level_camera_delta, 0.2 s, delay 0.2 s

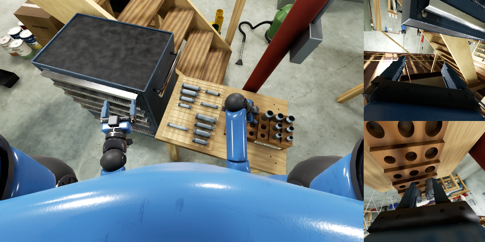R 347 665 319, 65 75 10, 7 -19 98, 41. L -244 523 308, -9 5 99, -100 0 -9, 94. Base. Head 0 66. Camera 1601, 0 91 41, 100 0 0

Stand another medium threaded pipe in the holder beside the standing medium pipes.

R421505463522496542492 L500500500 B500500500
